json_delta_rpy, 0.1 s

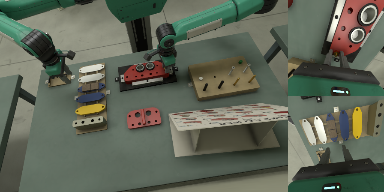R 408 -419 953, 0 0 -100, 99 -12 0, 41. L 446 33 863, 0 0 -100, -100 -5 0, 24. Base. Camera 918 -126 1541, -46 2 -89, 25 96 -11

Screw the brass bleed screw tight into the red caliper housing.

{"left": {"rotation": {"roll": 0.0, "pitch": 0.0, "yaw": 12.0}}}
